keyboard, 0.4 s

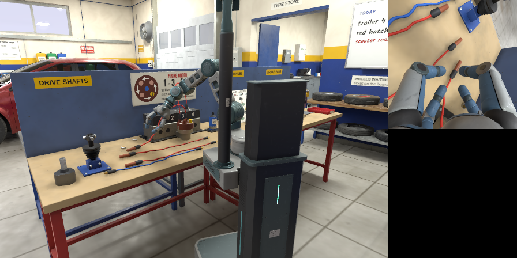R -259 366 1387, -58 76 -28, -64 -22 73, 45, tips 0 -32 157, 32 0 157, 0 32 157, -32 0 158. Base. Camera 500, 0 26 97, 100 1 0

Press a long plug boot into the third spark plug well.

> a67 f38 w8 i8 q23 j6
